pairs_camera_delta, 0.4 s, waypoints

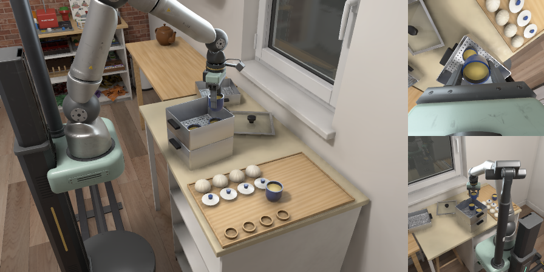R 44 -129 1260, 2 84 55, -27 53 -80, 58. Base. Camera 837, -1 -84 -55

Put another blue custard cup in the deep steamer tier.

position x=-38 y=-42 z=+73 rotation rx=+0.1 ry=-0.1 rz=+0.1 grip=-6
